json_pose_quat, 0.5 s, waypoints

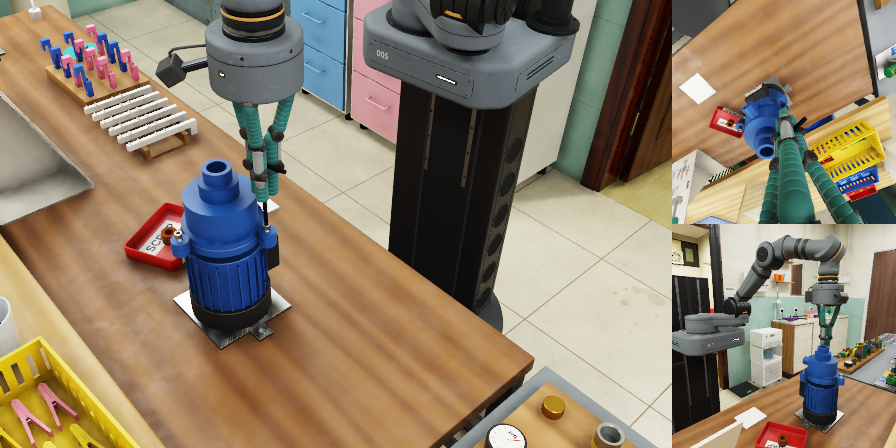R 594 135 225, 1 0 -100, -6 100 0, 4. Base. Camera 1048 639 732, -58 -50 -64, -66 75 1
{"arm": {"position": [0.594, 0.135, 0.225], "rotation": [0.005, -0.031, 1.000, 0.002], "gripper": 0.004}, "base": [0.000, 0.000, 0.000]}

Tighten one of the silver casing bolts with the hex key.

{"arm": {"position": [0.593, 0.136, 0.230], "rotation": [0.005, -0.472, 0.882, 0.003], "gripper": 0.000}}
